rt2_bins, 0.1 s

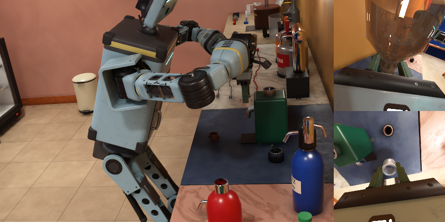R 449 -167 262, 0 6 -100, -8 -100 -6, 36. L 447 162 306, 48 -88 0, -88 -48 2, 44. Base. Camera 514 -1745 889, -21 90 -38, 98 17 -13

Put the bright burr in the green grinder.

0 134 138 140 130 128 134 255 128 128 128 128 128 128 164 128 128 128
